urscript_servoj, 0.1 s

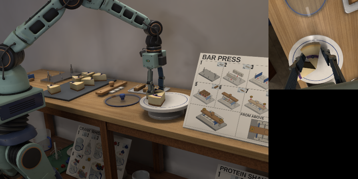R joints 58 48 19 76 -17 58 -124, 441 -432 86, -1 0 -100, 100 -3 -1, 61. Torso joints 413. Base. Camera -711 -1234 538, 75 60 -29, 61 -79 -8
servoj([1.0063, 0.8425, 0.3287, 1.3335, -0.2948, 1.0163, -2.1627])
rq_move(142)
set_torso([0.413])
set_base([0.000, 0.000, 0.0000])

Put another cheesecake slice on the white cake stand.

servoj([1.0095, 0.8175, 0.3351, 1.3239, -0.2875, 1.0502, -2.1679])
